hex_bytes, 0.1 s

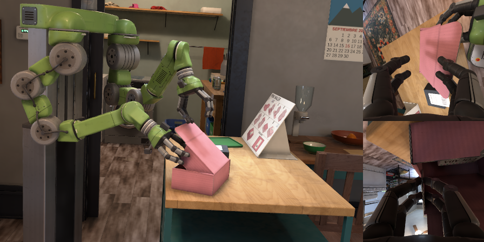R 36 396 1441, 80 52 -31, 39 -6 92, 0, tips 18 -9 146, 18 5 146, -18 7 146, -18 -7 146. L 80 266 1531, 35 90 -26, -85 42 30, 57, tips 18 36 147, 18 -36 147, -18 -36 147, -18 36 146. Base. Camera 1364, 1 18 98, 100 -6 0

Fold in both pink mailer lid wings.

800800800800800800FFC80080080080080080080080080080080080089880F81A7F178580C8C6800800800800800800800800800800800800800800800
